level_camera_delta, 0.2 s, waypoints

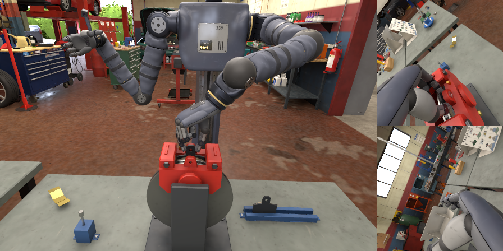R -357 30 805, 60 -13 -79, -75 24 -61, 96, tips 15 -12 123, 21 106 124, 4 106 125, -13 107 122, -28 104 102. L 10 284 510, -1 100 -5, 100 1 -3, 11, tips 16 -28 124, 15 -63 125, 7 -45 63, -10 -43 56, -22 -42 51. Base. Camera 568, 1 40 92, 100 -2 0

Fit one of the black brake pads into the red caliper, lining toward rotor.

R500500500 L500501500500500500489t501493498i501508498m500500501r500501500l500500500 B500500500
